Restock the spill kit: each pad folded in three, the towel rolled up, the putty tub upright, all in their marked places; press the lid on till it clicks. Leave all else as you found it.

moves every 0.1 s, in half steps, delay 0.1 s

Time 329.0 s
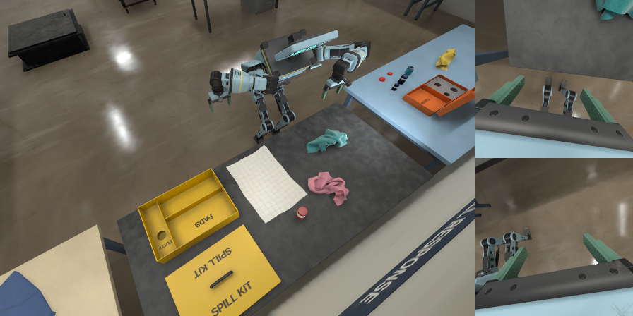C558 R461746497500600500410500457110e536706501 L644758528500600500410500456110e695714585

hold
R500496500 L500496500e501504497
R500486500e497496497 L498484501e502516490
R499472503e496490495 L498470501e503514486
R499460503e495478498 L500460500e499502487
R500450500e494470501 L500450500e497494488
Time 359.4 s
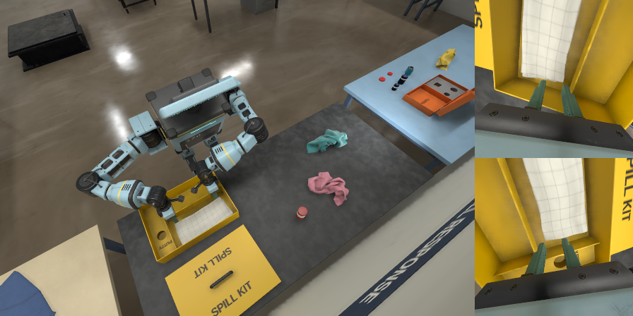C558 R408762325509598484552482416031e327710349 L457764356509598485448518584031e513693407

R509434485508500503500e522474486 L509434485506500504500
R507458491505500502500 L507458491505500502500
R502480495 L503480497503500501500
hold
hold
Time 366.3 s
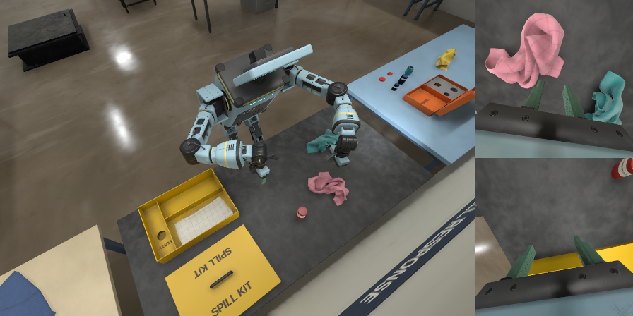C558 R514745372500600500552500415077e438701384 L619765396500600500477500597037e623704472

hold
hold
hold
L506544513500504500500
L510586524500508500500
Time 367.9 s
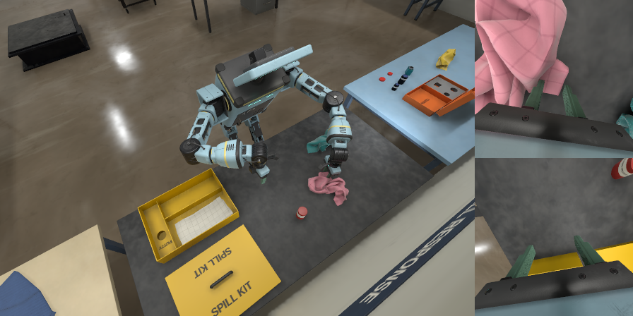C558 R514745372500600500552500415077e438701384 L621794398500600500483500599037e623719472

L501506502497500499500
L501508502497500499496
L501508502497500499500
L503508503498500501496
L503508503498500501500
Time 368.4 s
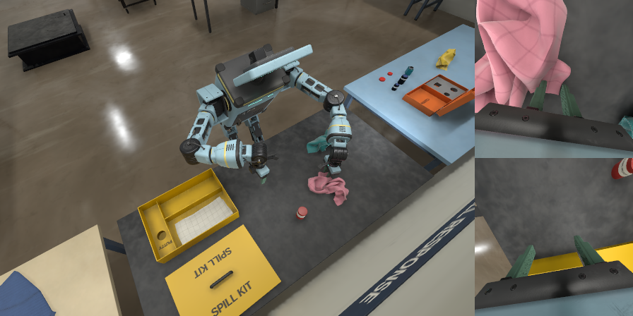C558 R514745373500600500552500415077e438701384 L621794398500600496483504598024e624719474

L503510503499500498496
L502510504499500498500
L500510504500500500496
L499510503
L499510503502500499496
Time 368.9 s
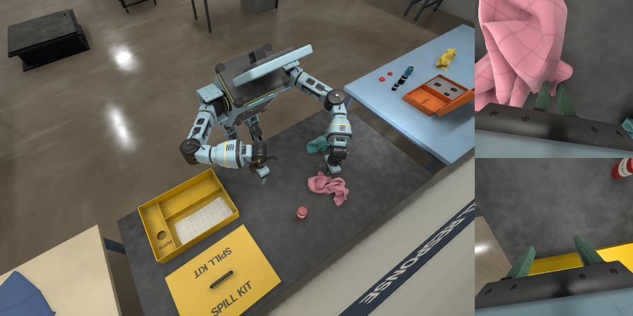C558 R514745373500600500552500415077e438701384 L621794398501600494483506598017e625719475

L496510502
L497510503503500501496
L494512502
L497512503502502499497
hold
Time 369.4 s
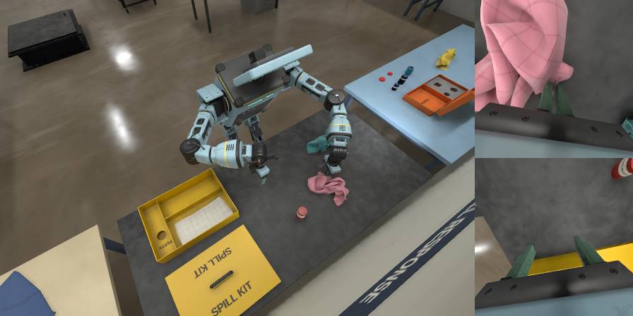C558 R514745373500600500552500415077e438701384 L621794398501600493483507598003e625719475

L497512503503500501497
hold
hold
R503500497 L482486499502496504505
R507500495 L463460496499490507500
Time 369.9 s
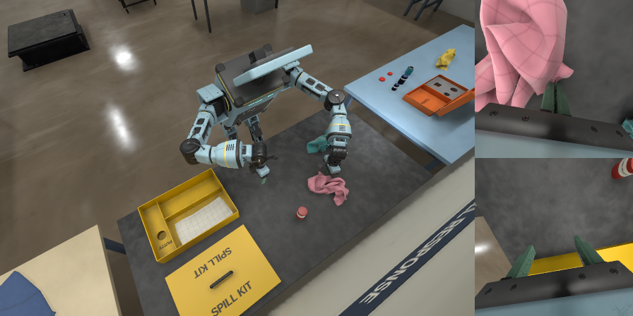C558 R514745372500600500552500415077e438701384 L619794398500600494482506598002e625718475

R508500494 L451428488496484511500
R508500494e511492500 L442414488495482513500e503458501
R510500493 L440408487495482513500e500454500
R511500495 L440408487496480515500e498456501
R511502495 L442412488496480515500
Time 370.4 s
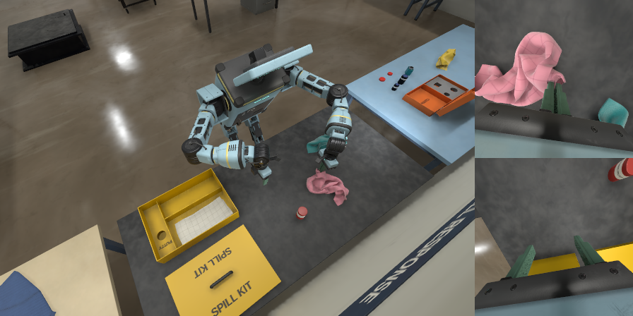C558 R517745371500600500552500415077e441700383 L604771394490599488465508593002e626708475

R510500493 L442408486495482513500
R508502494 L442408486495482513500
R508500494 L444406487495480513500e490456498
R510500493 L447406488494480516500
R510500493 L451404488493482514500
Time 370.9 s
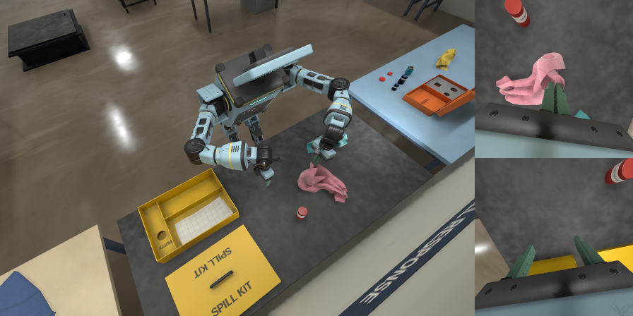C558 R519745369500600500552500415077e444700383 L589745391480596480448507585002e624697474

R510500493 L454402489495482513500
R510500493 L454402489495482513500e480452493
R510500493 L452402490495482513500
R508500494 L454400489495482513500
R508500494 L458400490495482513500
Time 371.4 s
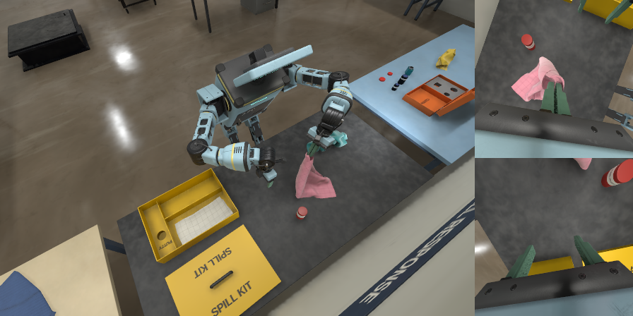C558 R522745367500600500552500415077e447700383 L576718388473592471433504574002e618685473

R507502495 L466400491495482513500e476456500
R506502498 L477404497496486511500e477456501
R504500498 L489408500496490506500e477460503
L499414503498492505500e476460504
L508418503498494505500
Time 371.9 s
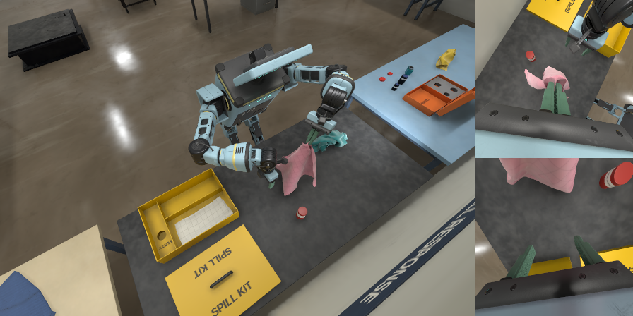C558 R523745366500600500552500415077e448700382 L571692387469588464425500566002e611674473

L523452512499496503500
L535492520499498498500
R505500502 L543526525500500496500
R511502504 L549550529502504495500
R518504507 L556562533505506491500e547524534
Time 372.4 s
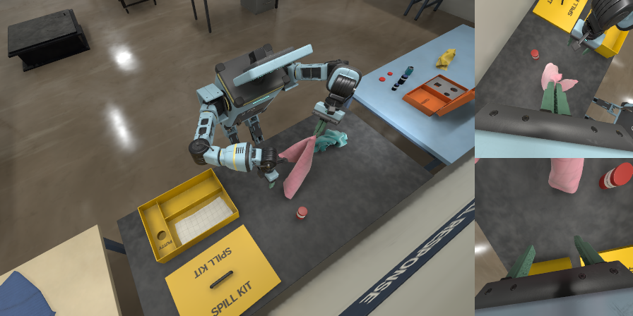C558 R524745367500600500552500415077e449700382 L580691392471588464424502565002e618675478

R529506511 L564566538506506489500
R539506516 L571566543507508486500
R545508520 L576566545507508486500
R551508522 L577566547507508486500
R551508522e547496504 L577566547506510484500e538524547
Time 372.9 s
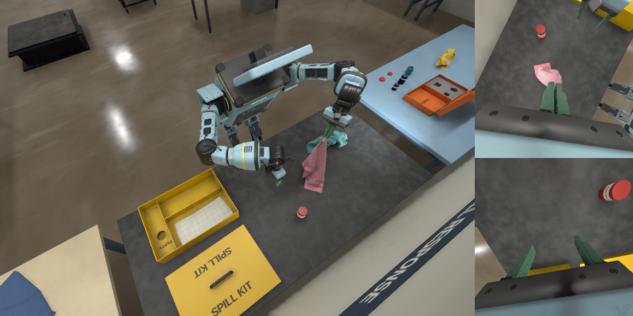C558 R535747371500600500552500415077e459701382 L599710404479593471429507571002e631683490

R550508520e547494504 L576566545508510483500e533522547
R550508520 L574566544507508486500e531526546
R550510520 L573572543507508486500
R550510520 L570574542506508484500
R549508522 L565578539506508484500
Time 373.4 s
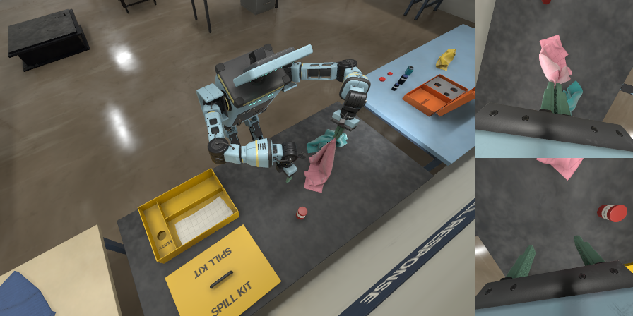C558 R549749377500600500552500415077e472701384 L620729416491597478437512577002e639691502

R549508522 L562582537506508484500
R550508520 L562584537507508486500e517530534
R550508520 L562582537507510486500e514526533
R550508520 L562582537506510484500e512526532
R547508519 L559580536506508484500e511530530
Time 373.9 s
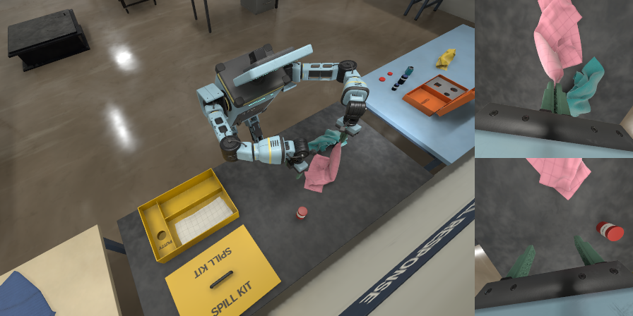C558 R562752382500600500552500415077e486702388 L636752427503599485446515583002e644699511

R535504515 L543558525504506489500e507520521
R522506510 L527538517502504495500
L514516507500500496500
hold
hold
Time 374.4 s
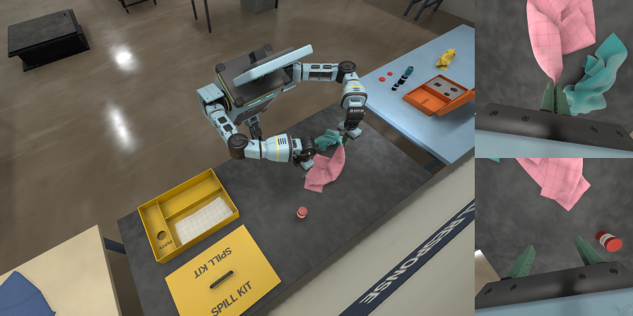C558 R568753385500600500552500415077e491703390 L643761431509599486449516584002e645703514

hold
R510518498500518500496
R520536496500536500500
R526552495501548502496e530522513
R529556492500556500500e531520515
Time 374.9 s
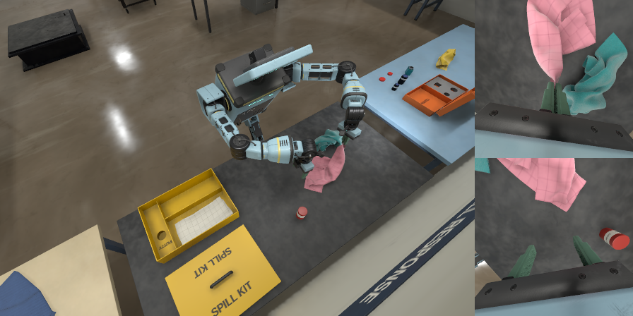C558 R571759384500600500531500405069e495706391 L643761431509599486449516584002e645703514

R532562493500560500496
R531562491498560501500
R531564491498560501496
R532558493500556500500
R524544494500544500496
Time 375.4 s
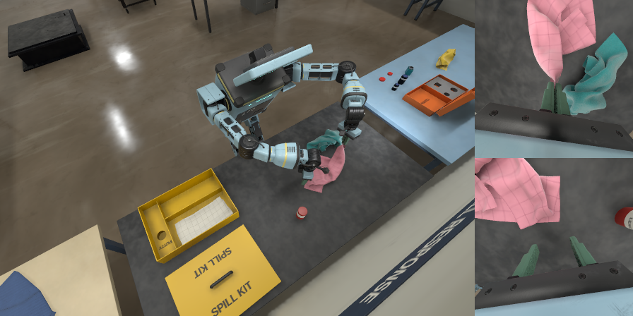C558 R580776382500600501476500403061e505715398 L643761431509599486449516584002e645703514

R515528495500528500500
R507514497497514499496
R503504501
R500500500500500500496
hold
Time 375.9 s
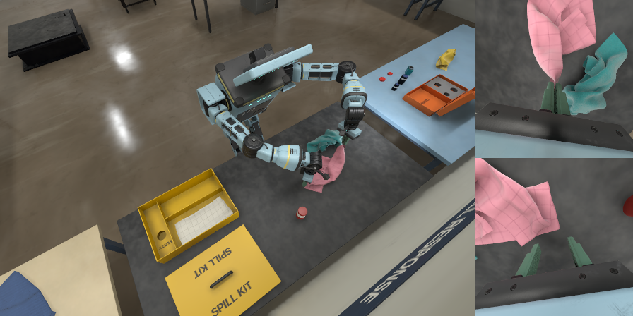C558 R582780381500600500463500407049e508717400 L643761431509599486449516584002e645703514

R500500500500500500496
hold
R499500498500500500496
R500500500
R502502499498500496495
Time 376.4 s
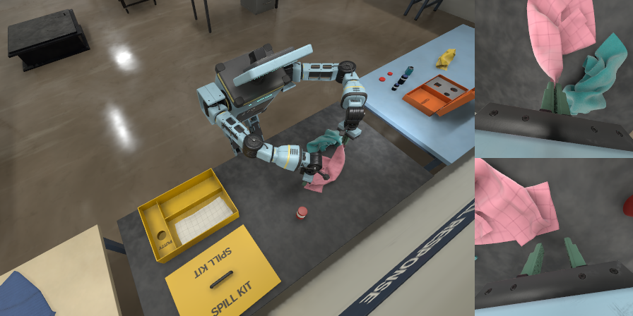C558 R582780381500600500463500407041e508717400 L643761431509599486449516584002e645703514

R507514497491500480500
R510528493485500465500e432508453
R510544493489500470500
R514556496
R513550499
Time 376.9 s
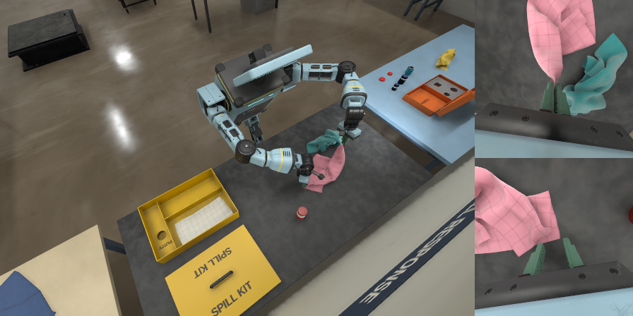C558 R585789380519598492463500407036e499722395 L643761431509599486449516584002e645703514

R508532499
R501514497
hold
hold
R500504500 L500502500
R500504500500500500497
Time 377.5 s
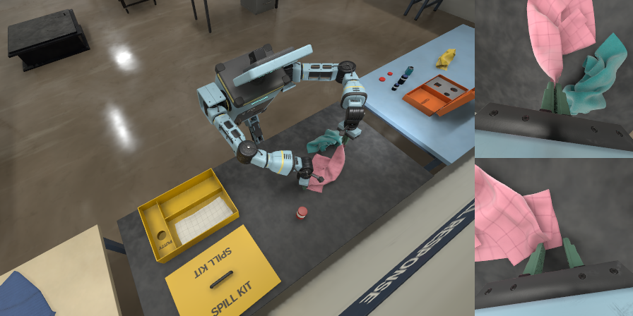C558 R586793379520598493463500407036e500724396 L643761431509599486449516584002e645703514

R500506500
R499506498502500499496
R499508498
R497510499503500501496
R497510499504500500500
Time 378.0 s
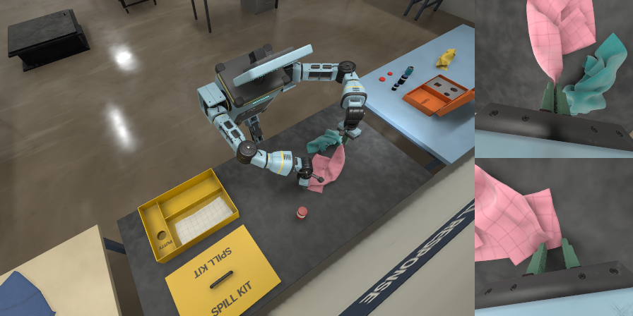C558 R586793379520598494463502407026e500725396 L643761431509599486449516584002e645703514

R496510502504500500496
hold
R500510504504498498496
hold
R502510506503500501496
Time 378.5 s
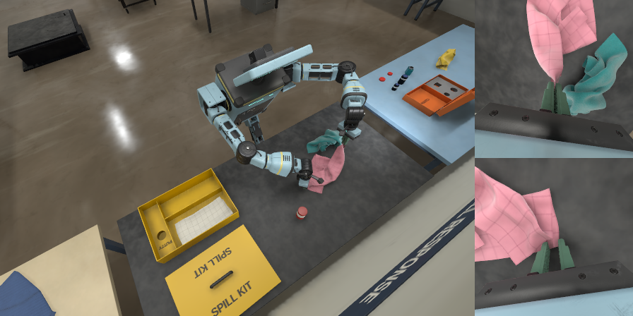C558 R586793379522598496464504407018e499725395 L643761431509599486449516584002e645703514

R504510505503500501500
R505510507504498500496
hold
R505508507502500499497
R508508508
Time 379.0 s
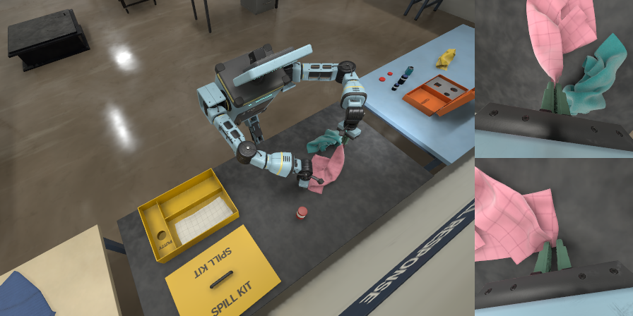C558 R586793378521598497464504407007e500725396 L643761431509599486449516584002e645703514

R505508507502500499497
hold
R501508502
hold
R501508502500498500497
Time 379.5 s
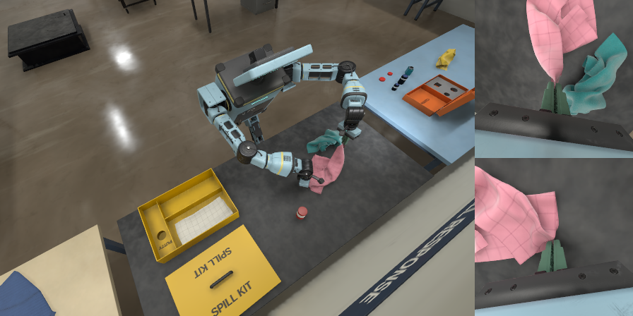C558 R586793379521598497463505407002e500726396 L643761431509599486449516584002e645703514

R491492495496494502500 L498492494497502499500
R477466486491486504500 L494476485495502498500
R465434474485478505505 L488462477491500495500
R453414468480474504500 L481452471491500493500
R448406466478470505500e447434468 L480448469488500492500
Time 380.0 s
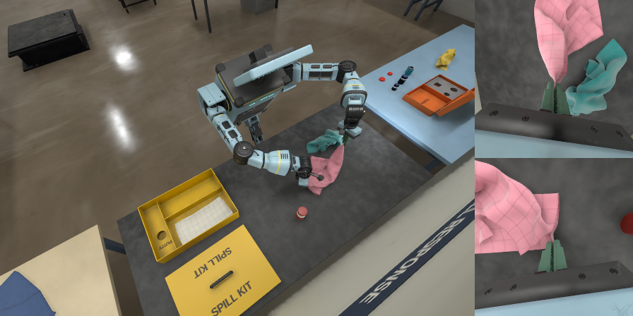C558 R579780374520597489478493403002e492718390 L641753426512597481450523584002e644700513

R450406465477470508500e450434476 L482448469488500492500
R450406465477470508500e446440480 L483448466488500492500
R447408464479470507500e445446483 L481450467488500492500
R446408460478472505500e442446486 L480448465488500492500
R444412461480474504500e437446490 L479450466489500494500
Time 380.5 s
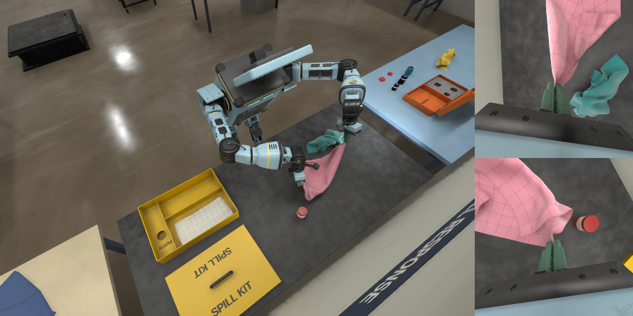C558 R565755365520594474506472404002e477702385 L636739417519594470452535580002e642695508

R441412460481474506500 L478448464489500494500
R441412458481474506500 L479450461491500493500
R441416458483476505500 L479452461491500495500e484474472
R438418457482476503500 L477452462489500496500e482470473
R440416456480476504500 L477452462489500494500
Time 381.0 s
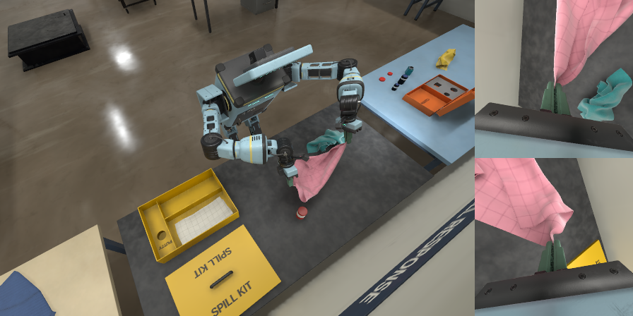C558 R548731353523590462530456415002e459690384 L630725407523589461454545576002e638688501

R441414458481476506500 L477452462491500493500
R450428465485480505500 L484458468491500495500
R466452476490486502500 L488472477494500496500
R481474486494492501500 L494486487497500497500
hold
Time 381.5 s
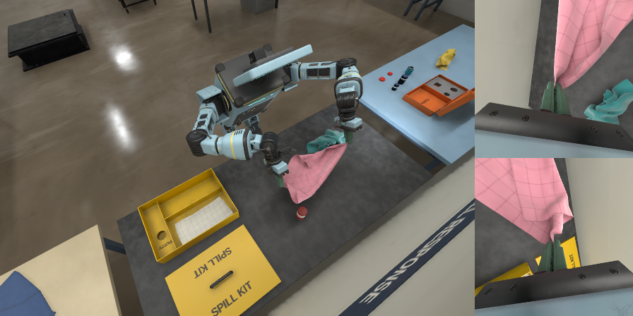C558 R537715345527585455544448427002e448686386 L625716399527586456456552573002e634684495

hold
L501500502
hold
hold
hold
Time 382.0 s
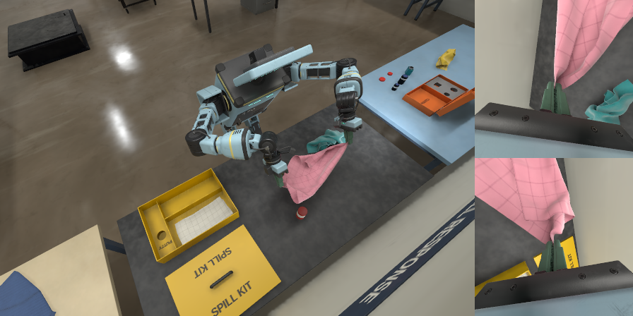C558 R537715345527585455544447427002e448686386 L625716399527585456456552573002e634684495

hold
hold
hold
hold
hold
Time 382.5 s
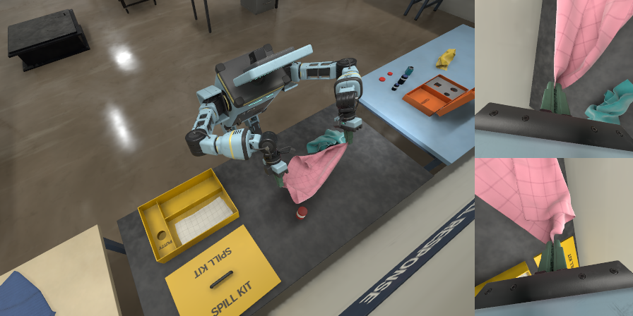C558 R537715345527585455544447427002e448686386 L625716399527585456456552573002e634684495

R499498498491500495500 L502500499491500495500
R499498494481500491500e475502502 L506498498482500488500
R499498492474500485500 L507496497474500485500
R499494492471500482500 L507494497471500482500
R498496490470500480500 L507496497468500481500
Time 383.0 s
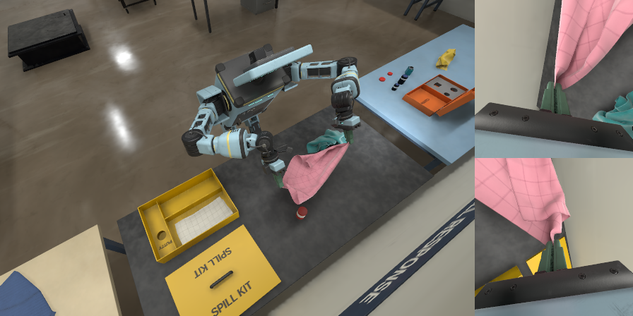C558 R537714344535573441538431438002e442688386 L627715399536573442462568563002e637686500

R498494490468500481500 L507496497468500481500
R499494492468500481500 L508494499468500481500
R498494494471500482500e473516503 L506492499471500482500e511514519
R498496496477500486500 L504496498477500486500e506506515
R499496498485500491500 L502496499485500491500
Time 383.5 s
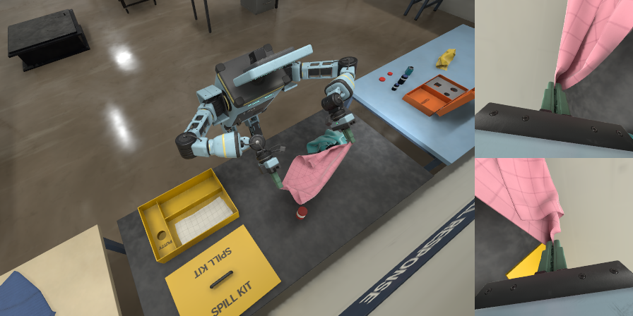C558 R536712342545547425525412460002e434693386 L628714398546548425475588541002e640690506

R499500498494500496500 L502498499494500496500
R499500498497500499500
hold
hold
hold
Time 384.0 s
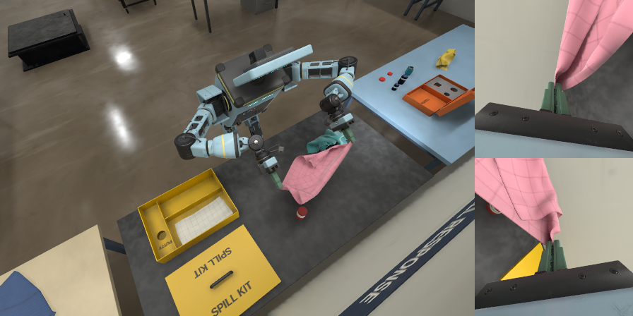C558 R536712342546544423523410462002e434693386 L629714398547545424477589539002e641690507

hold
hold
hold
R497530499506500504500 L495532498506500504500
R492564497515500509500 L490566498515500509500
R487592495521500513500 L487590495521500513500
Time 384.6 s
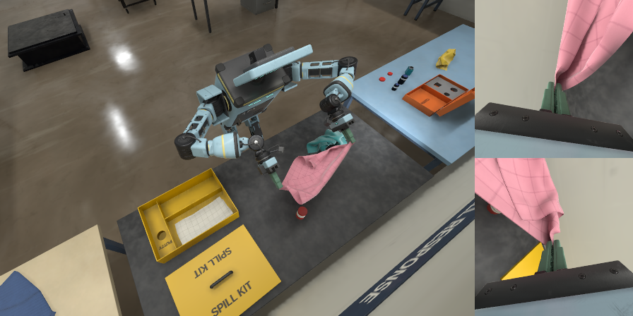C558 R536717342545548425525412459002e434696386 L628718398545549426475587542002e641692505

R485604496524500516500e503520497 L484604494523500514500
R486612497527500517500e507520495 L482612495526500515500
R486610497526500515500e508526494 L482610495527500517500
R484606498526500515500e508528494 L482604495527500517500
R481596497527500517500e511518495 L481596497527500517500
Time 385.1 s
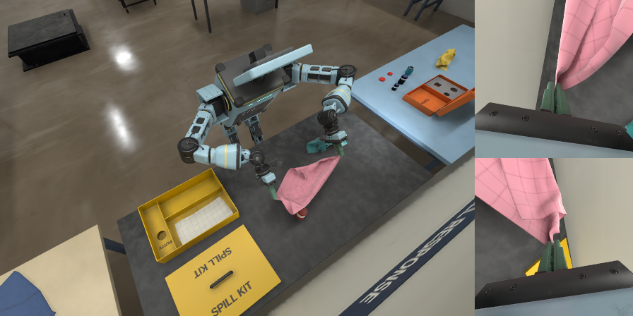C558 R532746341537570438536428440002e435702384 L624747397537571440463571560002e639701496

R479590502529500518500 L479590502527500517500
R474586511529500516500 L476586510527500517500
R469574529526500515500 L471576528526502515500e493520483
R465558546522500515500 L465558546523502514500e498510496
R463544560519500514500 L463544560521500513500
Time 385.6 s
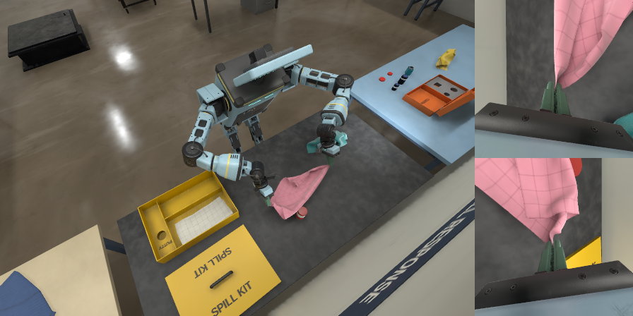C558 R525768344525587458545451425002e437707384 L617770400525588459455548575002e636706490

R461540565520500511500 L463540566520498511500
R461532565517500510500 L461534567517500510500
R459528566516500511500 L459528566516500511500
R458524568516500511500e475500507 L460522568515500509500e506502515
R458520568515500509500e477498508 L460520568514500507500
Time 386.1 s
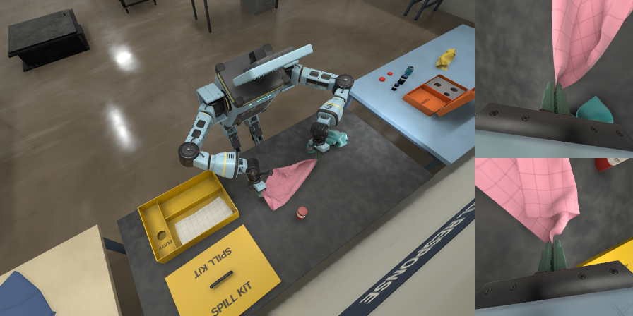C558 R514778362516595473549469419002e430709386 L606779418516595474451531581002e639709495

R460514568514500507500e474500509 L458516570514500507500
R458514568512500508500e472504510 L458514570512500508500
R458514568512500508500e472502510 L460514568512500508500
R458516570512500508500 L458518570514500507500
R460514568512500508500 L458516570514500507500
